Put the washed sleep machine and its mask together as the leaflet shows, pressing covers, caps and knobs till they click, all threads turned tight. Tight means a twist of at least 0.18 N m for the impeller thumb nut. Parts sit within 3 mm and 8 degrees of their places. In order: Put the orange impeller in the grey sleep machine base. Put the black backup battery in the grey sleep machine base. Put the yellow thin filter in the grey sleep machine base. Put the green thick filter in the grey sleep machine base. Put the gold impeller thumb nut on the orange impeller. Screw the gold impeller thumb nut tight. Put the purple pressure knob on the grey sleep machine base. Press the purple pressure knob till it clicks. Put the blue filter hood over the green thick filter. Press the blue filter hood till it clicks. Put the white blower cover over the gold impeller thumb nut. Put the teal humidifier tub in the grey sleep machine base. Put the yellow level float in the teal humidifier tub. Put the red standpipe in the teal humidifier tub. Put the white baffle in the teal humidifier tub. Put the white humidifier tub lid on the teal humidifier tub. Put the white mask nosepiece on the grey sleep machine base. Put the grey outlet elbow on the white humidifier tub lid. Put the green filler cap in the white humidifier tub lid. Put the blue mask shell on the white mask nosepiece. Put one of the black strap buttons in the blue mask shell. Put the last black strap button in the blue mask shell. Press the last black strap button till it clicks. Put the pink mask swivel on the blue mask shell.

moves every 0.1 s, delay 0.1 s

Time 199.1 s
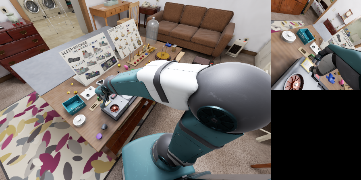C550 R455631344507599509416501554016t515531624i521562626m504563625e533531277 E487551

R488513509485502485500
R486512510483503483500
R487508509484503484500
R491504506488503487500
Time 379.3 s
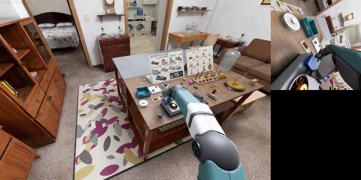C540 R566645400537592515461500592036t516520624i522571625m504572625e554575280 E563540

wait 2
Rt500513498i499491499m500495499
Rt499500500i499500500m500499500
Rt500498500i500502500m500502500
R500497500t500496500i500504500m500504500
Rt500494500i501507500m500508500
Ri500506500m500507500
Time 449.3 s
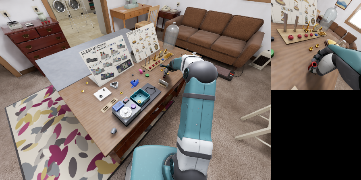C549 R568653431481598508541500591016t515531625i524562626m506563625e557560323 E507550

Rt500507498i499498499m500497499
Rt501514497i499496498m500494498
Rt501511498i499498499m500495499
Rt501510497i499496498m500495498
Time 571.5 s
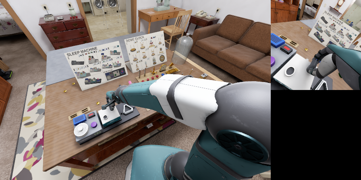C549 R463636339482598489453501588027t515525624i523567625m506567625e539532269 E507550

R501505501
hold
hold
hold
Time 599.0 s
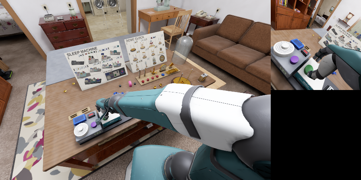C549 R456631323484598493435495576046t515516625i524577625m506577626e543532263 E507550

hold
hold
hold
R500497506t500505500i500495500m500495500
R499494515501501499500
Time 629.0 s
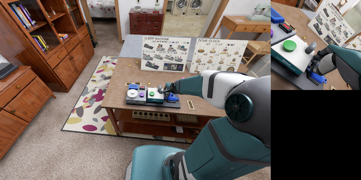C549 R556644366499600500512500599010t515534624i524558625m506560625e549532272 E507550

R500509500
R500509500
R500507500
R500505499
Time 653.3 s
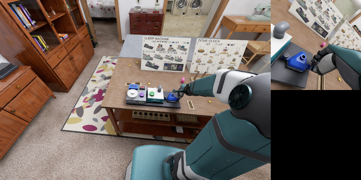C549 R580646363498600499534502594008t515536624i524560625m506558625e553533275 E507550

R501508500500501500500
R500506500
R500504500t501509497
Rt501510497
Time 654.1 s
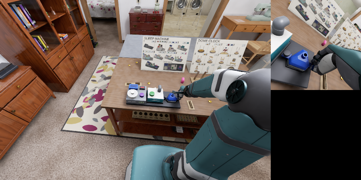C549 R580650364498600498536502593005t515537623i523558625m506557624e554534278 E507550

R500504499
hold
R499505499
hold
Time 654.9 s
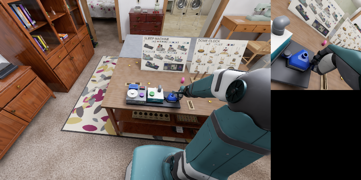C549 R580650364498600499535502593005t515537624i523558625m506557624e554534278 E507550

Rt500498500i500502500m500502500
Rt500496500i500504500m500504500
Rt500491500i500509500m500510501
Rt500490500i500509500m500513501
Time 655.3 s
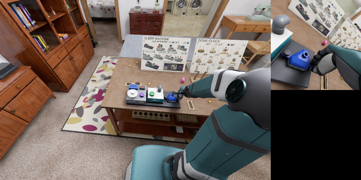C549 R580651363498600498535502593011t515534624i523561625m506558623e554534278 E507550

Rt500493500i500505500m501514502
Rm501512503
R499499500m501502501
R499497500500500500500m500497500
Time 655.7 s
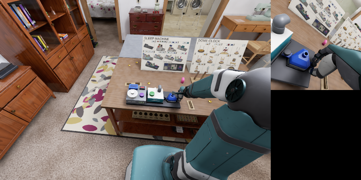C549 R580651363498600498535503593030t515526624i523568625m507573625e554534278 E507550

R500494500t500500501
R500489500m500497500
R500486500
R500487500
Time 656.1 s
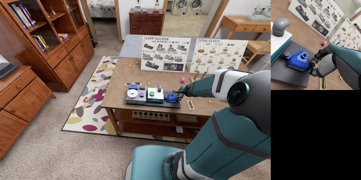C549 R580647363497600498535503593028t515525625i523568625m507568625e554533276 E507550

R500491500
R500496500
hold
hold
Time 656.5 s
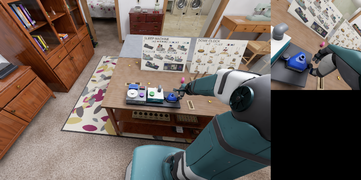C549 R580644363497600498535503593027t515525625i523568625m507568625e553533273 E507550

hold
Rt500506500i500497501m500495500
hold
Rt500506500i500496500m500495500
Rt500505500i500494500m500495500
Rt500505500i500494500m500495500
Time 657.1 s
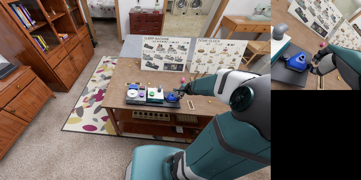C549 R580644363497600498535503593018t515531625i523565626m507563625e553533273 E507550

Rt500505500i500494500m500495500
Rt500505500i500494500m500495500
Rt500505500i500494500m500495500
Rt500506500i500494500m500494500
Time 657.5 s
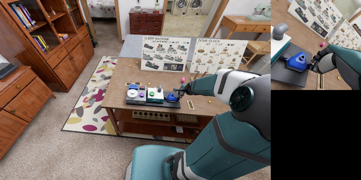C549 R580644363497600498535503593006t515537625i523558626m507557625e553533273 E507550

Rt500502499i500498499m500499499
R500499500501500499500t501510497i499493498m499495498
R500498500504499498500t502520492i498489496m499491496
R500500500506498497500t504529486i496485494m498486493
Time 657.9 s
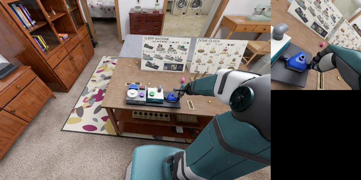C549 R580644363498600499535502594000t515542624i523552625m507553625e552533273 E507550

R499503500505498497500t503522490i497489495m499490495
R499506500504499498500t502514495i499492497m498494497
R500508500t501505497i501496498m497498499
R500508500t500500499i500499499m499501500
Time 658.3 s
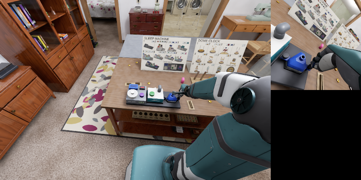C549 R580645364502600506533494594000t516545623i523551625m507550624e552533273 E507550

R500507501t500500499i500499500
R500507500t501506498i499496499m500498499
R500508500t502517493i497490496m499492496
Rt504528486i495485493m499486493
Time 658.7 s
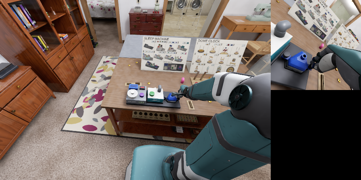C549 R580647364502600507533493594000t515544623i524552626m506551624e553533275 E507550

Ri495485493m499487493
Rt504526487m500487493
Ri496483492
Ri494486494m498488493
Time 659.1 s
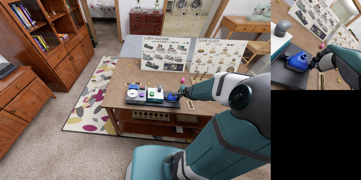C549 R580647364502600507533492594000t516548622i526550625m507549624e553533275 E507550

Ri494489494
R501504498499500500500i494490495
R501501499t503516491i495490495m500496498
R501498499t503517490i496488494
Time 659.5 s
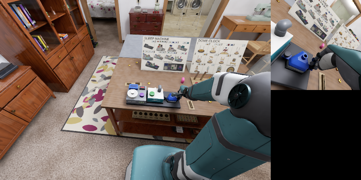C549 R580648364502600507533493594000t515556619i523547624m505541619e553533275 E507550

R502495498
R501493498
R501493499
R500495500t504513492i499490495m500499500
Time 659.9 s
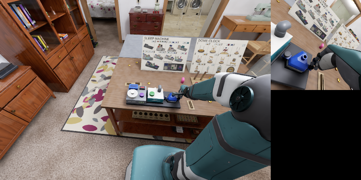C549 R580646363502600506533493594000t514556619i522548624m505541619e552533273 E507550

Rt502506496i500493498m500502503
Rt501498499i500498500m500505504
Rt499490504i499503502m500508505
Rt498490504i499502501
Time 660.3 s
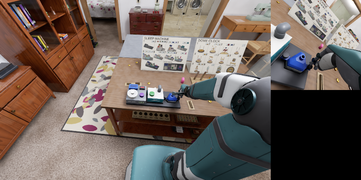C549 R580645363502600506533493594000t516555619i526548625m505541620e552532272 E507550

Ri501501500
Rt497489503i501503501m499510505
Rt497480504i502510502m499517506
R501502500498501501500t496473503i502517502m499524506
R501505501496501502500t496471503i503519502m499525506
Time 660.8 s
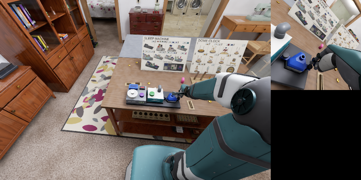C549 R580645363502600506533494594000t516552619i526552626m505543619e552532272 E507550

R501508501495501503500t496476503i502515502m500520505
R501510501495502503500t499491501i500508500m501508501
R501509500496501502500t501498501i500507499m501503500
R500507500i499506499
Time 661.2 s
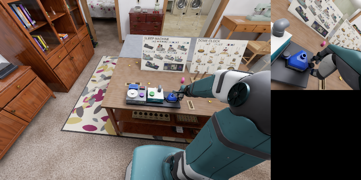C549 R580648363498600499535502594027t512524623i527564629m505568626e553533276 E507550

Ri499505498
Rt501500501i498502499m501500500
R500500500t501500501i499499499
Ri499498499
Rt501501500i499494499m500497500
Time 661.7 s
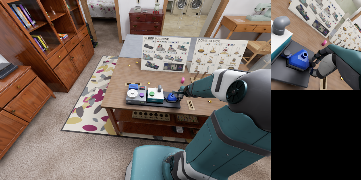C549 R580650363498600498535503594029t514525624i525569627m506568626e554534278 E507550

Rt501504501i499490499m501494500
Rt501504500m501494499
Rt501505500i500492499m500494499
Rt501505500i500497500m500494500
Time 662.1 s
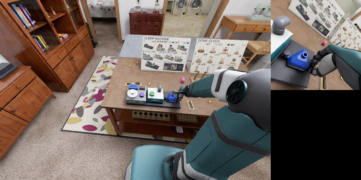C549 R580650363498600498535503594018t514528624i524560626m507562625e554534278 E507550

Ri500499499m500495500
Rt500499500m500495500
Rt500502499i499497499m500499499
Rt501507498i499494499m500498499
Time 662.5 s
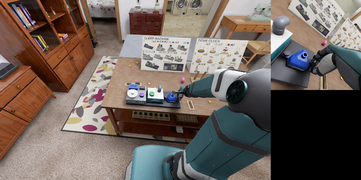C549 R580650363498600498535503594014t515530625i525560625m506557626e554534278 E507550

Rt501512497i499493498m500497498
Rm500496498
hold
hold
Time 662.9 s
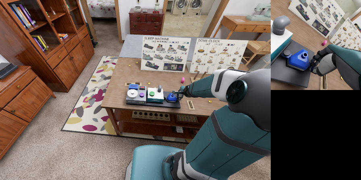C549 R580650363498600498535503594011t515532624i525558626m507557625e554534278 E507550

R500499500
R500498500t501511497i498493498
R500497500
R500497500m499496498
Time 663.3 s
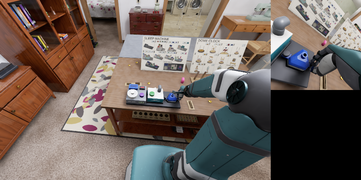C549 R580649363498600498535503594011t515532624i525558626m507557625e554534277 E507550

hold
Rt502512497
R500499501i498492498
Rt502513496i498492497
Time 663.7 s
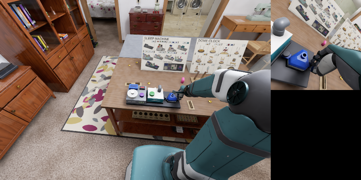C549 R580649363498600498535503594010t515532624i525559626m506556624e554533277 E507550

Rm500496499
Ri498491497
hold
R500501500
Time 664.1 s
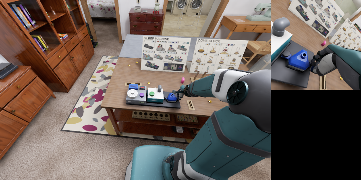C549 R580649363498600498535503594010t515532624i524559626m506556625e554533277 E507550

R500502500
R500503500
R500503500
R500502500
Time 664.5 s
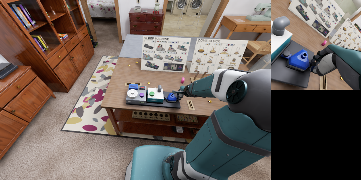C549 R580650364498600498535503594010t515532624i524559626m506557625e554534277 E507550

R500501500
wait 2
Rt501506498i499495498m500498499
Rt500499500i500499500m500499500
Rt500498500i500502500m500502500
Rt500496500i500504500m500505500
Rt500492500i500511500m500512500
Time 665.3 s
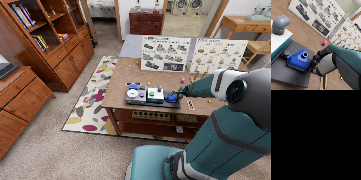C549 R580650364498600498535503594013t515530624i525560626m506557625e554534278 E507550

Ri499509499m500511500
Rt500498500i499505499m500507500
Rm500501500
R500499500
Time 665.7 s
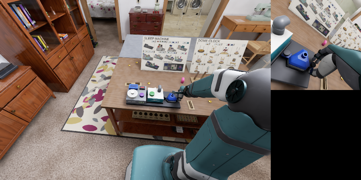C549 R580650364498600498535503594030t515524624i524569625m506569625e554534278 E507550

R500498500
R500494500i500499500
R500489500
R500483500
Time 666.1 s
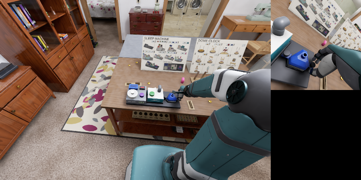C549 R580649364498600498535503594028t515525624i524569625m506568625e554534277 E507550

R500477500
R500478500
R500482500
R500489500
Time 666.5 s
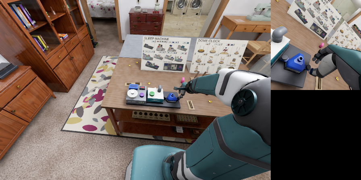C549 R580640364498600498535502594028t515525624i524568625m506568625e552532271 E507550

hold
hold
R500500500
hold
R501500503t500492500i500509500m500508500
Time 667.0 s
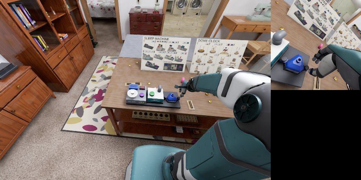C549 R580637363498600498535503594028t515525624i524568625m506568625e551532269 E507550

R504501509
R508503519m500507500
R513504530500499499500i500502500
R517505539500498498500
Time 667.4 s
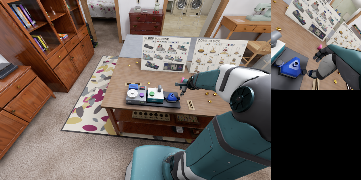C549 R582638369498600498535503594043t515518624i524576625m506576625e553533273 E507550

R520506545500498498500
R522506548501498497500
R523506549501498497500
R523506549501498497500
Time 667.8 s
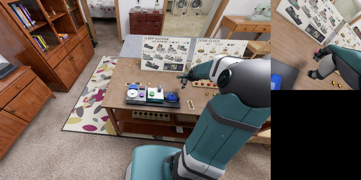C549 R591641389501600497532502595044t515518624i524576625m506577625e559538290 E507550

R524506549501498497500
R523505547
R521505542501499498500
R517504533501498498500
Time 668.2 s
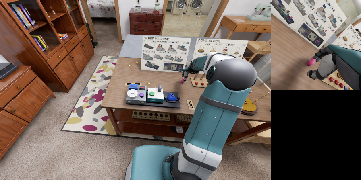C549 R601643409504600497530502596044t515518624i524576625m506577625e565548307 E507550

R512502522
R507500512
R503500505
hold
